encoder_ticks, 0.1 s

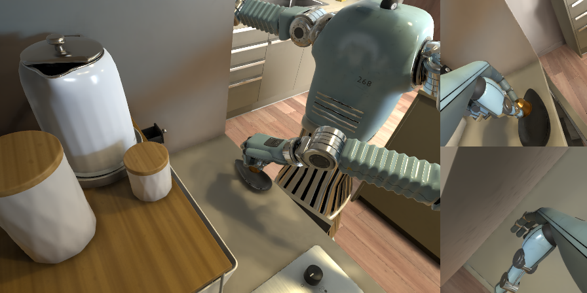R joints -5 83 58 122 89 -93 25, 372 -392 356, 0 0 -100, 100 0 0, 108, tips 16 23 126, 25 155 127, 7 155 127, -11 156 122, -28 156 103. L joints 64 52 -69 116 90 -40 -15, 385 -64 73, -7 -2 -100, -8 100 -1, 0, tips 16 -73 126, 17 -107 127, 7 -69 68, -10 -65 57, -22 -63 51. Torso joints 440. Camera 836 222 602, -54 -51 -67, -72 69 5
1996,2993,2709,3436,3060,985,2337,108,16,23,126,25,155,127,7,155,127,-11,156,122,-28,156,103,2779,2641,1267,3366,3073,1596,1872,0,16,-73,126,17,-107,127,7,-69,68,-10,-65,57,-22,-63,51,440

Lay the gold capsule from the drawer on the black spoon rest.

1995,2993,2710,3436,3059,985,2337,108,16,23,126,25,155,127,7,155,127,-11,156,122,-28,156,103,2760,2630,1257,3350,3067,1605,1851,0,16,-79,124,18,-101,126,8,-69,67,-10,-65,57,-21,-63,51,440
